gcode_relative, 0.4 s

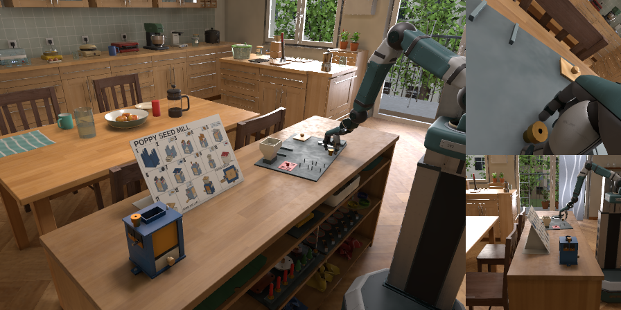R -100 -519 836, -2 1 -100, -29 -96 0, 25, tips 15 19 125, 15 75 126, 6 43 74. Base. Camera 1321 72 1474, -69 -59 -42, -65 76 1

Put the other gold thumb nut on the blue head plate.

G91 G1 X0.0 Y0.0 Z0.0 A0.0 B0.0 C0.0 S14.2
M100 (thumb) -0.1 8.7 0.0
M100 (index) 0.1 -7.4 0.0
